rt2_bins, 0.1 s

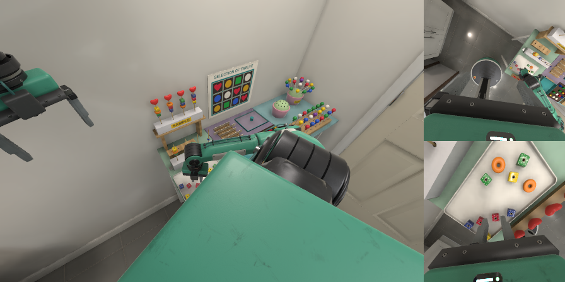R 381 -323 61, 0 0 -100, -85 -53 0, 29. L 498 -58 527, 0 0 -100, 0 -100 0, 110. Camera 101 -65 775, 39 -53 -75, -80 -59 0

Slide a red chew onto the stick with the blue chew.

0 127 129 127 128 128 126 188 128 128 128 128 128 128 0
